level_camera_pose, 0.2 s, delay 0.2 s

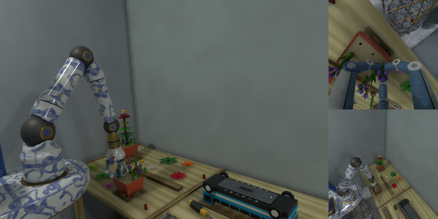R -254 507 1061, 2 100 3, -87 0 50, 6, tips 0 -12 132, 10 6 133, -9 5 133. Base. Camera 599, -1 18 98, 100 6 0
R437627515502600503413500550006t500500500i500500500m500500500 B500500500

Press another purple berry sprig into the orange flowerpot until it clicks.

R437628515502600503413500550000t500502499i496498497m504499498
